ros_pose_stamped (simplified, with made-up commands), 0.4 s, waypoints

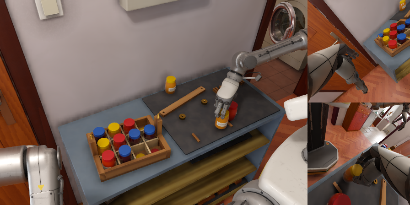R 451 -239 117, 0 0 -100, -18 98 0, 39, tips 14 23 134, 26 78 136, 6 78 135, -11 44 64. L 547 516 266, 0 0 -100, -94 34 0, 104, tips 9 10 133, 25 -112 135, 7 -113 135, -11 -113 131. Base. Camera 18 555 944, 55 -49 -68, -65 -76 2
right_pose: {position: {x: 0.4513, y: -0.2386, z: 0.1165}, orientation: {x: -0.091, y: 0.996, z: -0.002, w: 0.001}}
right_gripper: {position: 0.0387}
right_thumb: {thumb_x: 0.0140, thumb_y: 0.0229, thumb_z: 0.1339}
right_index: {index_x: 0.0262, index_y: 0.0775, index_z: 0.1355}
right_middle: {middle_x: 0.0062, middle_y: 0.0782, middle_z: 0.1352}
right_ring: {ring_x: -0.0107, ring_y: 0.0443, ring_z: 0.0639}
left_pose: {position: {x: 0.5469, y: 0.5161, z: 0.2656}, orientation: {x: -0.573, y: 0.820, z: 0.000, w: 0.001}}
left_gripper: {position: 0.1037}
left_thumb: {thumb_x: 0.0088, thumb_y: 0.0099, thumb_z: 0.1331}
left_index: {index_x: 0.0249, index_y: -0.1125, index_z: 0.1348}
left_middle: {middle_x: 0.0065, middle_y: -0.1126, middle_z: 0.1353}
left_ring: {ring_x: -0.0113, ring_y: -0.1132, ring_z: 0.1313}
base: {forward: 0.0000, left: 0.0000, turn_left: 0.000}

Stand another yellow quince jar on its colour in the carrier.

right_pose: {position: {x: 0.5287, y: -0.1819, z: 0.1488}, orientation: {x: -0.125, y: 0.992, z: 0.000, w: 0.000}}
right_gripper: {position: 0.0241}
right_thumb: {thumb_x: 0.0150, thumb_y: 0.0482, thumb_z: 0.1275}
right_index: {index_x: 0.0243, index_y: 0.0631, index_z: 0.1326}
right_middle: {middle_x: 0.0065, middle_y: 0.0648, middle_z: 0.1313}
right_ring: {ring_x: -0.0106, ring_y: 0.0452, ring_z: 0.0610}
left_pose: {position: {x: 0.5480, y: 0.5167, z: 0.2648}, orientation: {x: -0.573, y: 0.820, z: 0.000, w: 0.001}}
